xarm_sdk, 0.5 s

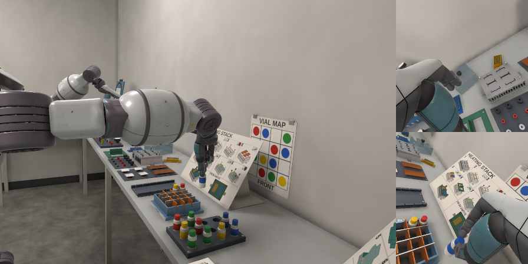R 796 -528 174, 8 10 -99, 76 63 13, 3, tips 21 40 153, 24 73 155, 9 55 79. L 715 339 288, 0 0 -100, -100 0 0, 119, tips 22 14 152, 30 -130 154, 6 -130 154. Base. Camera 268 -1270 458, 55 82 -16, 84 -55 5
right.set_servo_cartesian([795.7, -527.8, 174.0, 172.8, -1.8, 129.9])
right.set_gripper_position(24)
right.move_thumb(21.3, 39.9, 152.6)
right.move_index(24.1, 72.6, 154.5)
right.move_middle(8.8, 54.7, 79.5)
left.set_servo_cartesian([715.1, 338.9, 287.7, 179.9, 0.0, -90.0])
left.set_gripper_position(850)
left.move_thumb(21.5, 13.7, 151.9)
left.move_index(29.9, -129.6, 153.6)
left.move_middle(5.8, -130.1, 154.5)
base.move(0.0, 0.0, 0.0)

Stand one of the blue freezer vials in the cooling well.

right.set_servo_cartesian([787.1, -435.2, 159.3, 172.7, -2.0, 129.9])
right.set_gripper_position(0)
right.move_thumb(22.3, 50.0, 149.8)
right.move_index(25.4, 62.8, 151.5)
right.move_middle(8.8, 55.4, 78.3)
left.set_servo_cartesian([715.5, 338.7, 287.3, 179.9, 0.0, -90.0])
base.move(-0.1, -0.2, 0.0)
